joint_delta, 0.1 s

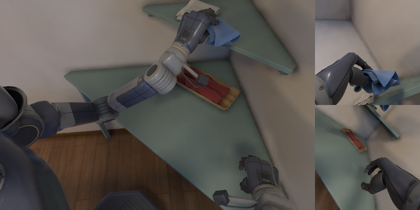R joints 90 51 -69 123 69 -78 -7, 417 -277 192, 16 7 -99, 89 42 17, 32, tips 15 23 125, 23 70 125, 6 70 125, -10 40 66, -21 39 59. L joints 0 51 -40 95 -47 -53 56, 644 25 451, 96 3 -26, -26 -1 -97, 5, tips 13 -29 126, 25 -48 125, 9 -51 126, -10 -43 56, -22 -42 51. Torso joints 551. Base. Camera 147 -219 776, 42 42 -81, 66 -75 -5

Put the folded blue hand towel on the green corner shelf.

R500500500499500500500500t500500500i500500500m500500500r500500499l500500500 L495510504462477522529495t504470490i495510496m497512493r499500500l500500500 B500500500
